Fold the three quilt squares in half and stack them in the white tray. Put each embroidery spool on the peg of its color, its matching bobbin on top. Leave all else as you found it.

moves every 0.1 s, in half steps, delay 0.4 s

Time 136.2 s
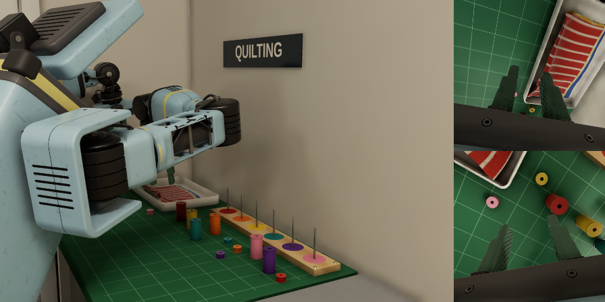C510 R455582575512599507593491464045e493531510 L415561620515598509583483553028e342520577

R523510493503534502500e515502488
R522510495503534502500
R522510495505534503500
R520510494505534503500
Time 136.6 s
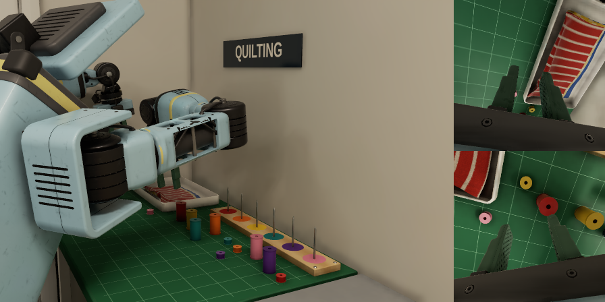C510 R460585574512599507581494441045e497533508 L415561620514599509583483553028e343520577

R518510494503530502500
R517508496502524501505
R514504497502518501500
R508504498503514499500
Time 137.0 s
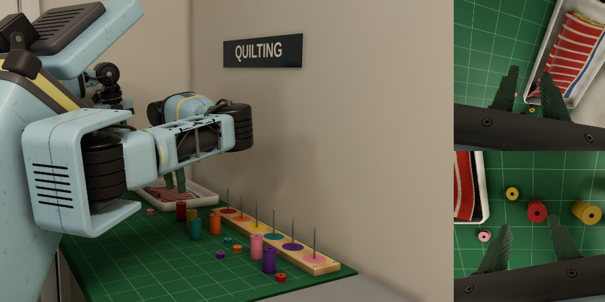C510 R465587572512599507563498422045e500534505 L416561620515598509583483553028e343520577

hold
R501500498500502500500
hold
R500500500
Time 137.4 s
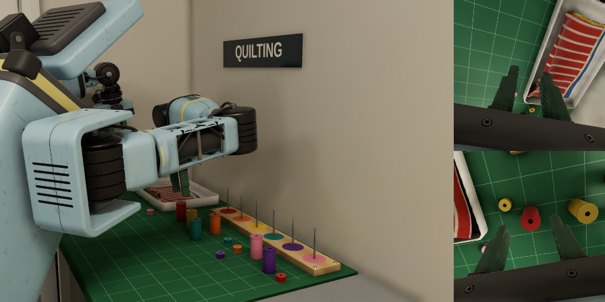C510 R468588571512599506548500412050e502535504 L416561620515599509583483553028e343520577

hold
R500508500
R500514500
R500522500
R498528499
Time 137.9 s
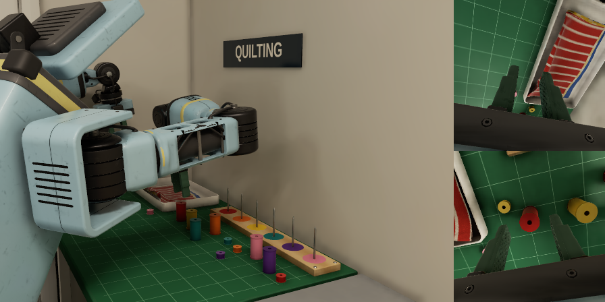C510 R468588571512599506546500411050e502535503 L416561620515599509583483553028e343520577

R498532499
R500532500e499508502
R500530500
R498524499
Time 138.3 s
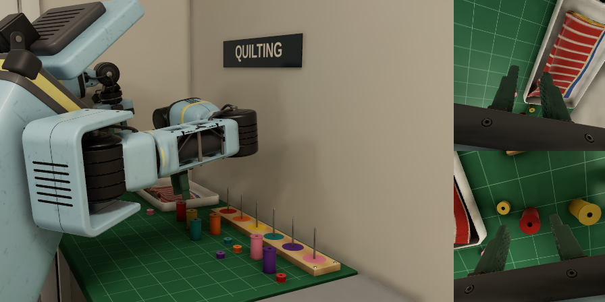C510 R468591571512599506546500411050e502537503 L416561620515598509583483553028e343520577

R498518499
R500512500
hold
hold
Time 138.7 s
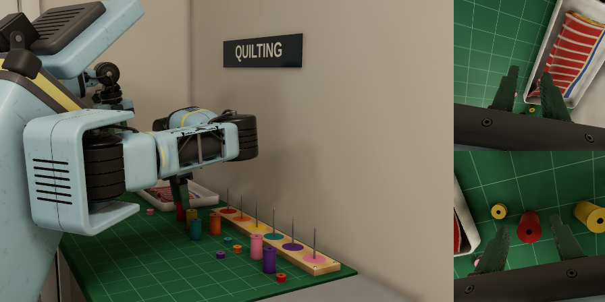C510 R468597571513599506546500411050e502539504 L416561620515598509583483553028e342520577

R500500500500500500497
hold
R500500500500500500497
hold
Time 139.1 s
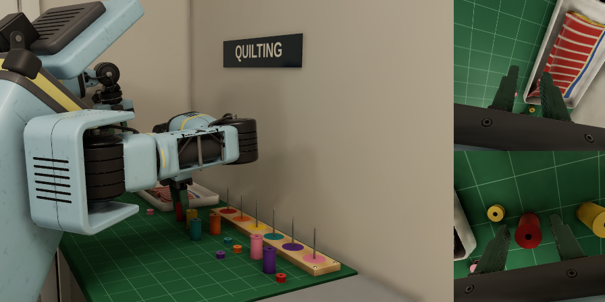C510 R468601571512599506546500411050e502541504 L416561620514599509583483553028e342520577

R500500500500500500497
hold
R500500500500500500497
hold
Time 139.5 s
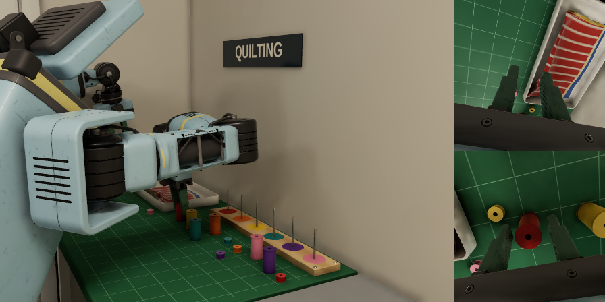C510 R468601571512599506546500411044e502541504 L416561620515599509583483553028e342520577

R500500500500500500497
hold
R500500500500500500497
hold
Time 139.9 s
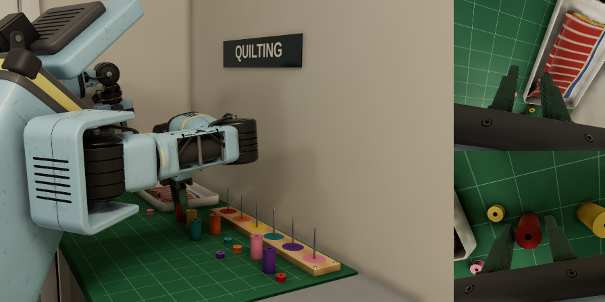C510 R468601571512599506546500411038e502541504 L416561620515598509583483553028e342520577

R500500500500500500497
hold
R500500500500500500497
hold
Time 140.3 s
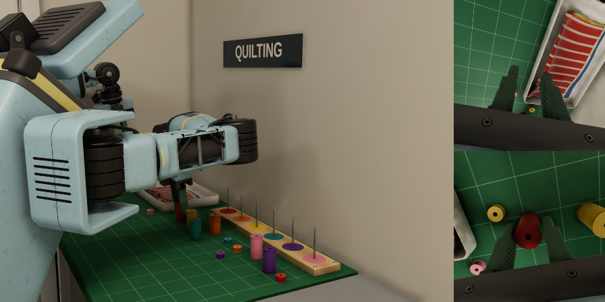C510 R468601571512599506546500411032e502541504 L416561620515598509583483553028e342520577

R500500500500500500497
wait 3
R500486500
R500468500
R500450500
R500440500
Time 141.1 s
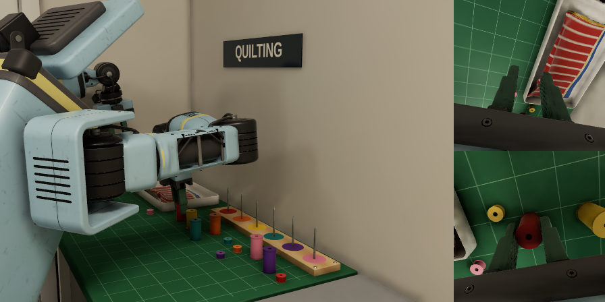C510 R468601571512599506546500411028e502541504 L416561620515599509583483553028e342520577

R502434501
R506432501e497460498
R518436504
R534442509
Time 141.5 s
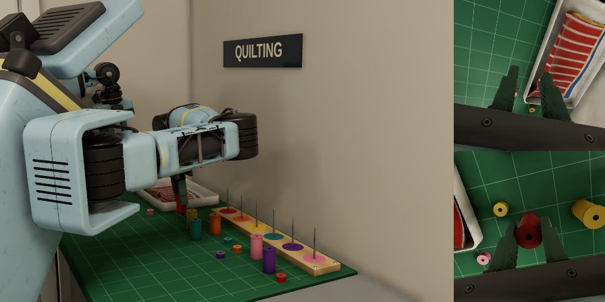C510 R468595571512599507546500411028e502538503 L416561620515599509583483553028e342520577

R550462515
R560478516
R567490518
R569496517
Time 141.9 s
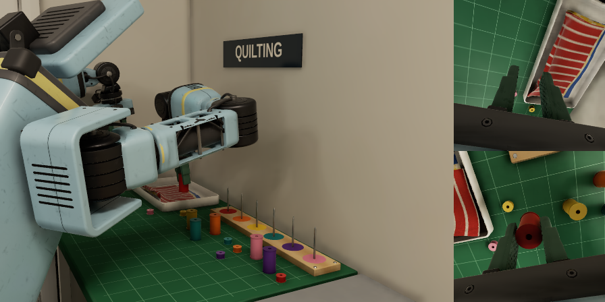C510 R471579572512599507547500412028e502530503 L415561620515598509583483553028e342520577

R569500517
R568500519
R559500515
R546504512
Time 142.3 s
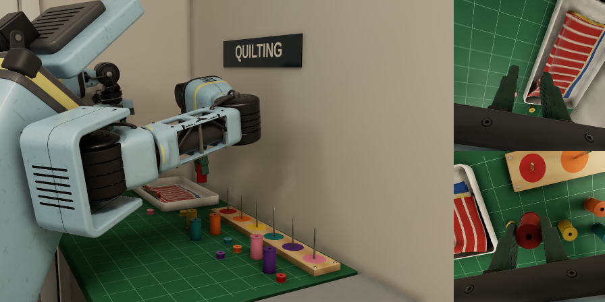C510 R484574575512599506547500411028e504529501 L416561620515598509583483553028e342520577

R528512508
R511518505
R503514502
hold
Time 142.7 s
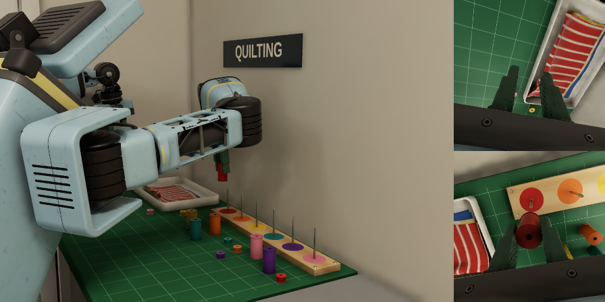C510 R498574578512599506546500411028e504530500 L416561620515598509583483553028e342520577

hold
hold
R499502497
R500504496
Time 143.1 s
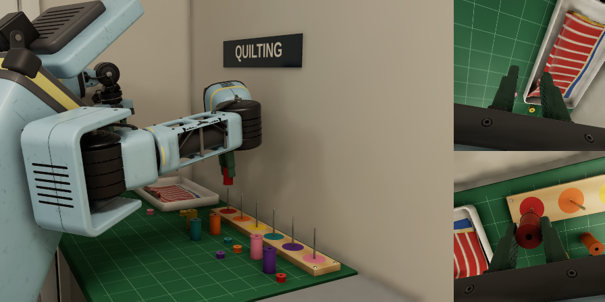C510 R501577579512599506547500411028e504532501 L416561620515598509583483553028e342520577

R501506498
R500508500e501498498
R499510502e500498500
R500508500
R498508499
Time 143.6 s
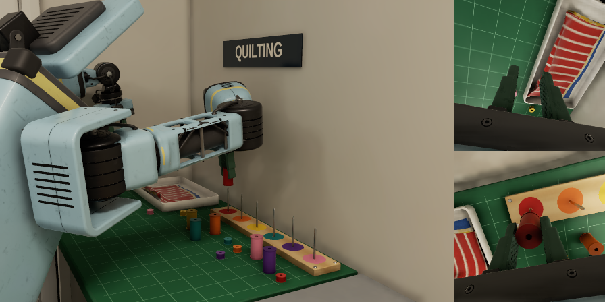C510 R501578579512599506546500411028e505532500 L415561620515598509583483553028e342520577

R500510500
R500514500
R500514500
R500514500
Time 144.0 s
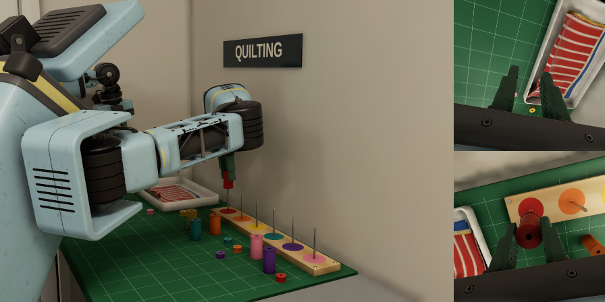C510 R501580579512599506547500411028e505532500 L415561620514599509583483553028e343521577

R500512500
hold
hold
hold
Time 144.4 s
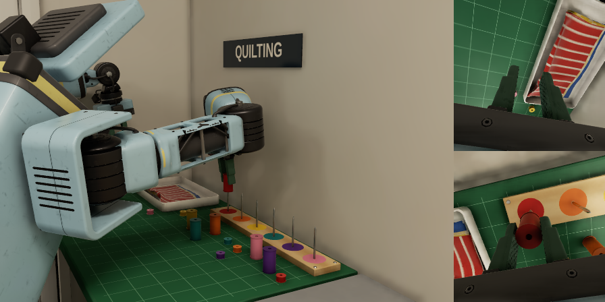C510 R500583579512599506547500411028e505533500 L416561620515598509583483553028e343521577

R500506500
R500514500
R500522500
R500526500
R500528500
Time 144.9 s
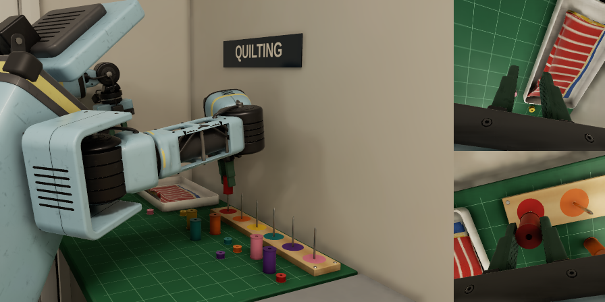C510 R500584579512599506547500411028e505534500 L416561620515599509583483553028e343521577

R500526500
R500526500
R500524500
R500520500
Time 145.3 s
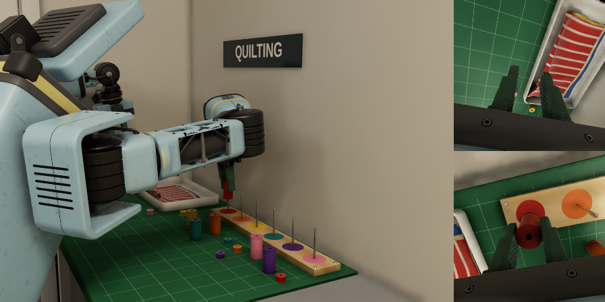C510 R500588579512599506546500411028e506536500 L416561620515599509583483553028e343521577

R500516500
R500512500
R500508500
R500506500
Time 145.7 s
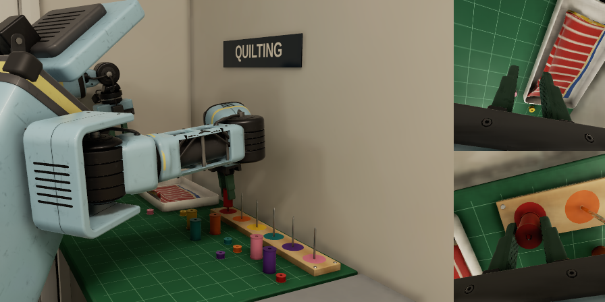C510 R500594579512599506546500411028e506539500 L416561620515598509583483553028e343521577

hold
hold
hold
R500500500500500500520
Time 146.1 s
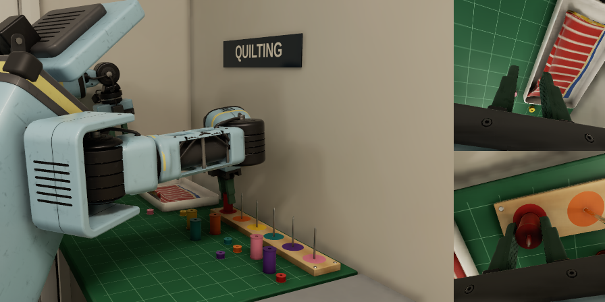C510 R501597579512599506546500411028e506541500 L416561620515598509583483553028e343521577

hold
hold
hold
hold
hold
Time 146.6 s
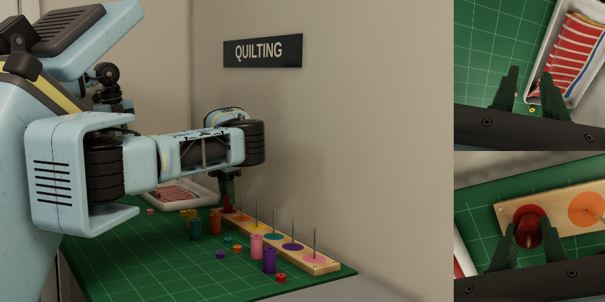C510 R500597579512599506546500411028e506541500 L416561620515598509583483553028e343521577

R492490495e502490497
R479480489e504484493
R468470483e506480490
R463468477e508480486
R466468467
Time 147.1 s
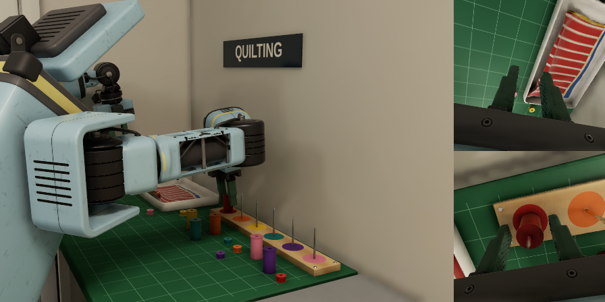C510 R500597579512599506546500411048e506541500 L416561620515598509583483553028e343521577

R475474454
R489486442
R498496435
R505502432499500502500
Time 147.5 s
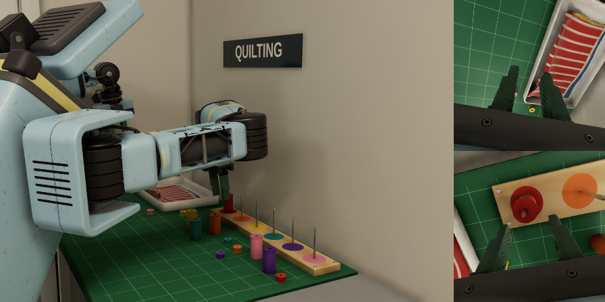C510 R494591575512599507546500411048e507537498 L416561620515598509583483553028e343520577

R505502432
R504502434e529494445
R502504436
R503522446
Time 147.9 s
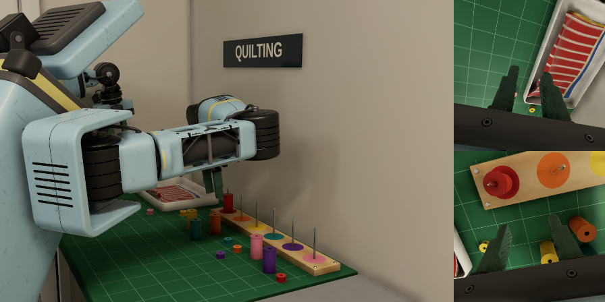C510 R491587563513599507546500411048e514536490 L416561620515599509583483553028e343520577

R503544462
R503550480
R500548493
R500536500
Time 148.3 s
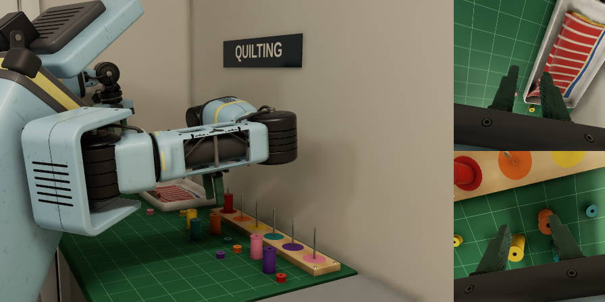C510 R492588549513599507547501411048e520535478 L416561620515598509583483553028e342520577

R499526502
R500514500
hold
R500500500
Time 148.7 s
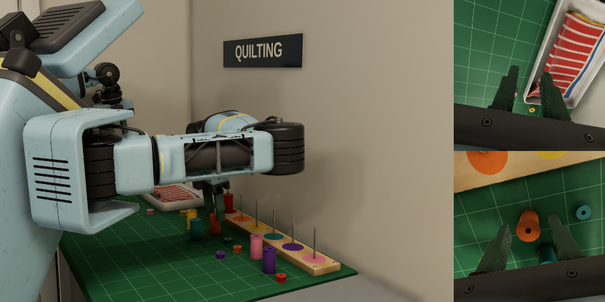C510 R492597543513599507546500411048e522540473 L416561620515599509583483553028e342520577

R500500500500500500497
hold
R500500500500500500497
hold
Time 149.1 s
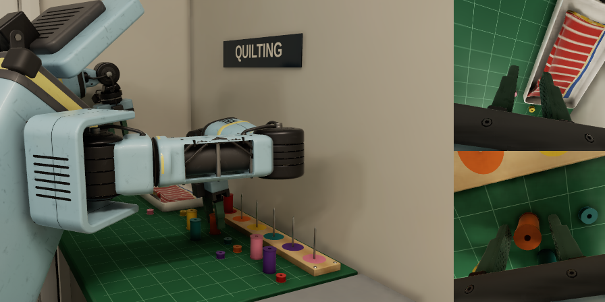C510 R492601543513599507546500411048e522542474 L416561620515599509583483553028e342520577

R500500500500500500497
hold
R500500500500500500497
hold
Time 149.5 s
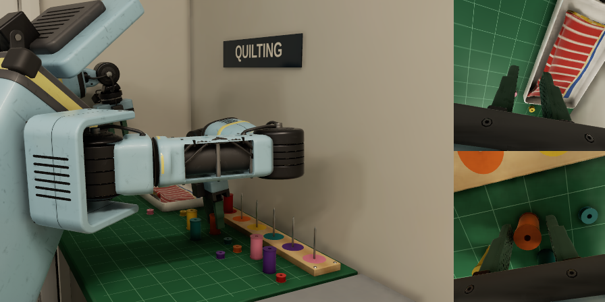C510 R492601543513599507546500411042e522542474 L416561620515598509583483553028e342520577

R500500500500500500497
hold
R500500500500500500497
hold
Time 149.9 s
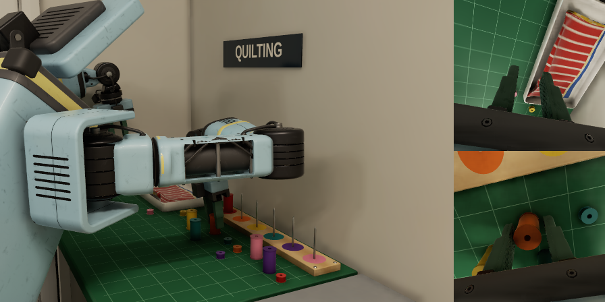C510 R492601543513599507546500411036e522542474 L416561620515598509583483553028e342520577

R500500500500500500497
hold
R500500500500500500497
hold
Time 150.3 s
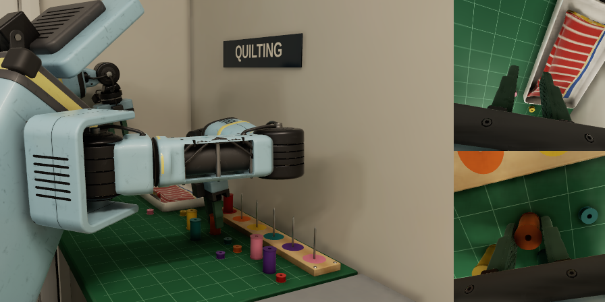C510 R492601543513599507546500411030e522542474 L416561620515599509583483553028e342520577

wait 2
R500484500
R500468500
R500452500
R500442500
R501434503
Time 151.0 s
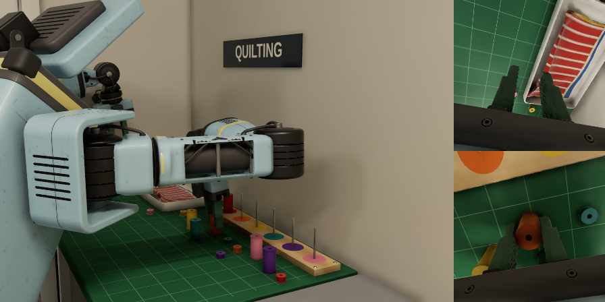C510 R492601543513599507546500411028e522542474 L416561620515598509583483553028e342520577

R504434505
R514436516
R524444526
R534460536
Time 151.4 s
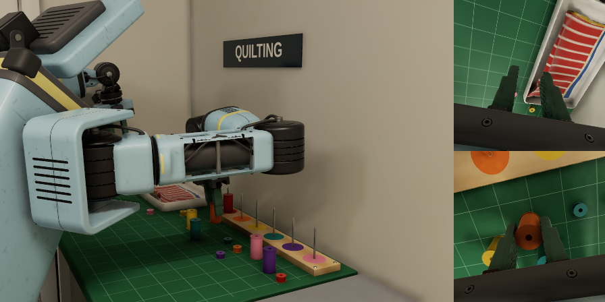C510 R492591543513599507546500411028e522538473 L416561620515599509583483553028e342520577

R544476544
R547490550
R547498550
R542502543
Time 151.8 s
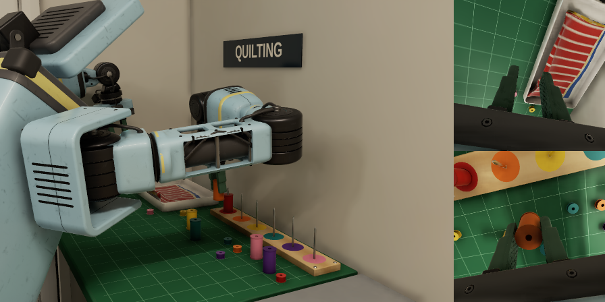C510 R495578547512599507547500411028e521533475 L415561620515598509583483553028e342520577

R534504536
R521512520e494498513
R506518509
R502512501
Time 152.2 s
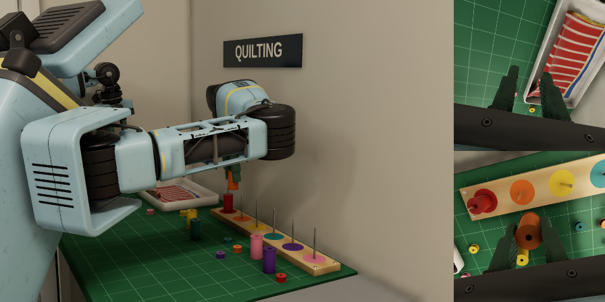C510 R505575557512599506546500411028e518532481 L416561620514599509583483553028e342520577

hold
hold
hold
R500502500
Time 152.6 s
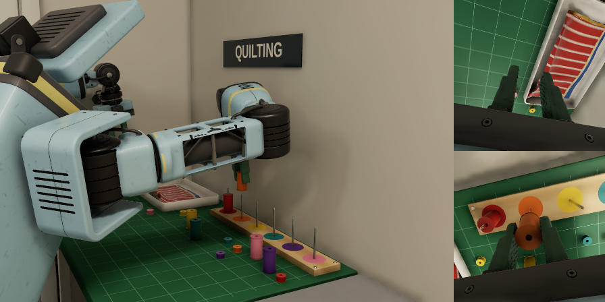C510 R509578561512599506547500411028e517533484 L415562620514599509583483553028e343521577

R501504498
R501506498
R500508500
R500508500
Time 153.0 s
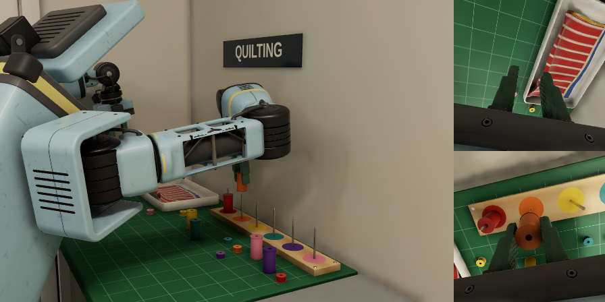C510 R509578561512599506546500411028e517533484 L416561620515598509583483553028e343521577

R498510499
R500512500
R500514500
R500516500
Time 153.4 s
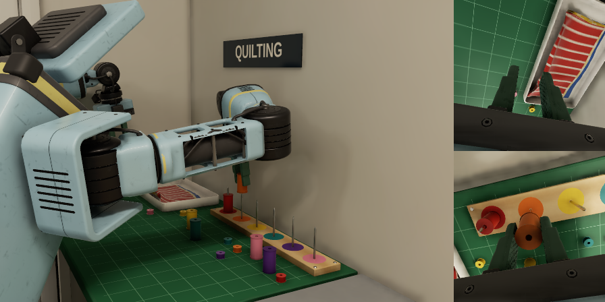C510 R510579561512599507546500411028e517534484 L416561620515598509583483553028e343521577

R500520500
R500526500
R500530500
R500530500
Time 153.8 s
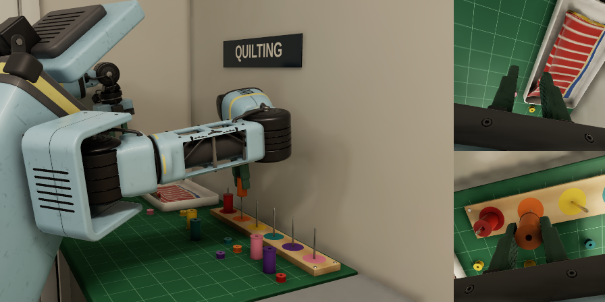C510 R510581561512599506546500411028e517535483 L416561620515598509583483553028e343521577

R500528500
R500528500
R500528500
R500524500
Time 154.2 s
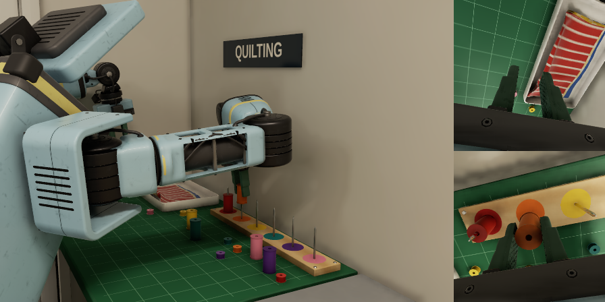C510 R510587561512599506546500411028e518537483 L416561620515598509583483553028e343521577

R500522500e500504500
R500516500
R500510500
R500508500
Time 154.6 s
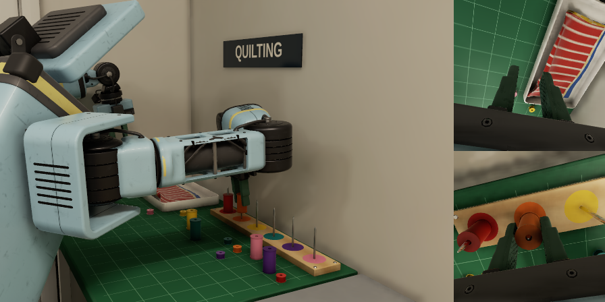C510 R510593561512599506546500411028e518540483 L416561620515598509583483553028e343521577

hold
hold
hold
R500500500500500500520
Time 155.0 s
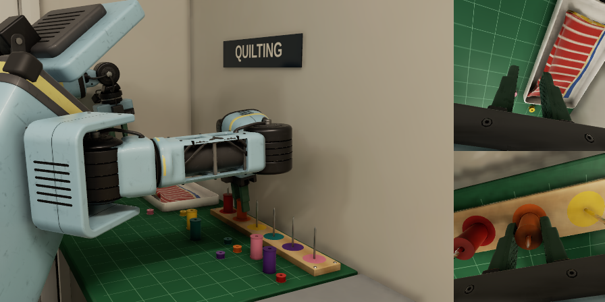C510 R509597561512599506546500411028e518541483 L416561620514599509583483553028e343521577

hold
hold
hold
hold
hold
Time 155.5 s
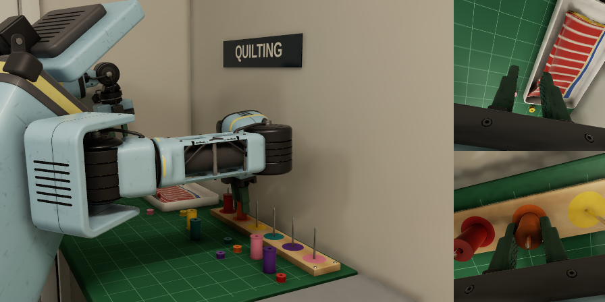C510 R510597561512599506546500411029e518542483 L416561620515599509583483553028e343521577

R490490494
R479478489
R470466484
R462462478
R450466478
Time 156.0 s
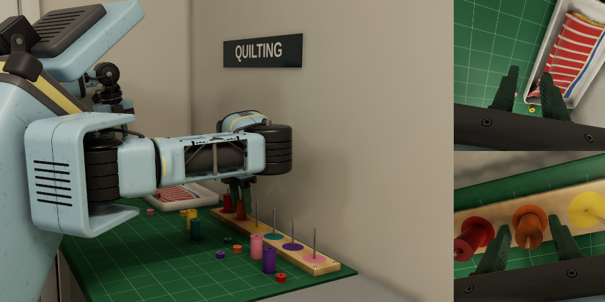C510 R510597561512599506546500411048e518542483 L416561620515598509583483553028e343521577

R441474482
R436486486e493486512
R432496488
R431500490
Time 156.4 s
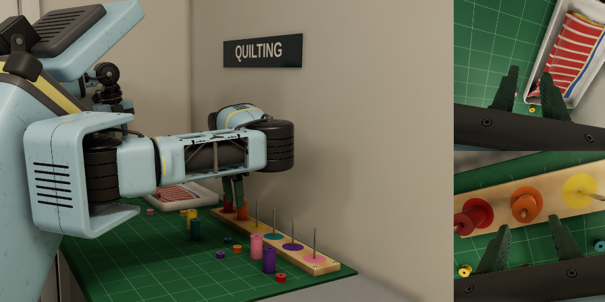C510 R505592559513599507546500411048e519539482 L415561620515598509583483553028e343521577

R434506489
R444522491
R457540494
R476550497
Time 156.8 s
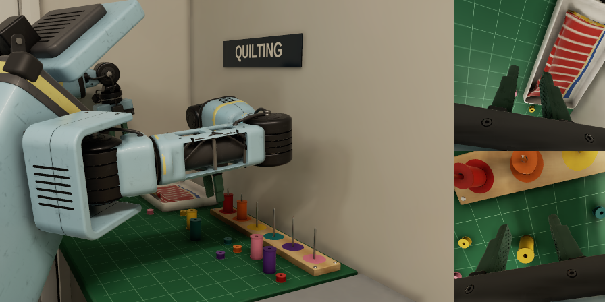C510 R490587555513599507546500411048e517537484 L415561620515599509583483553028e343521577

R494550499e497518505
R500540500
R500526500
R500514500
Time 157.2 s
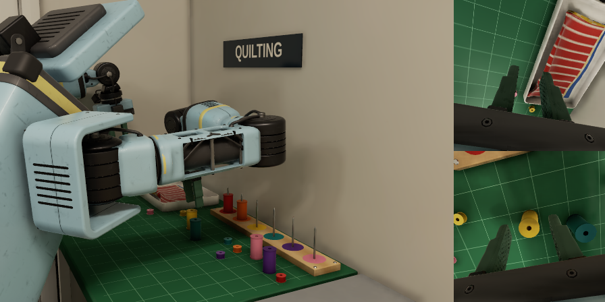C510 R478590553513599507546500411048e515539488 L415561620515598509583483553028e343521577

hold
hold
R500500500500500500497
hold
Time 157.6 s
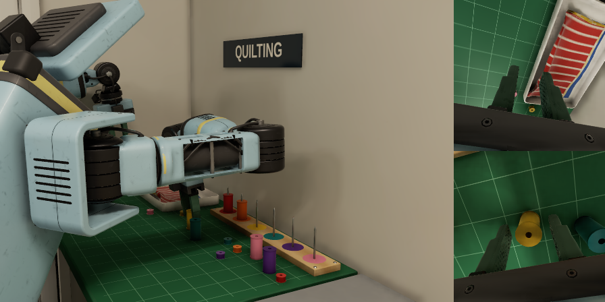C510 R476600553512599507546500411048e515542488 L416561620514598509583483553028e343520577

R500500500500500500497
hold
R500500500500500500497
hold
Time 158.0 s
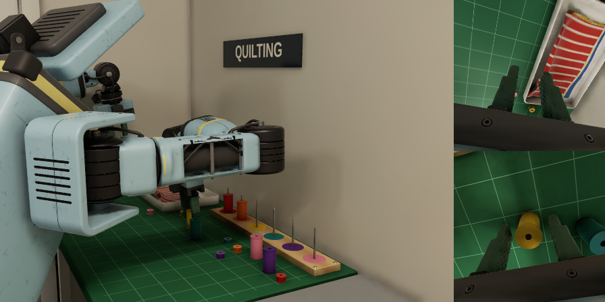C510 R476601553512599507546500411045e515543488 L416561620514599509583483553028e343520577

R500500500500500500497
hold
R500500500500500500497
hold
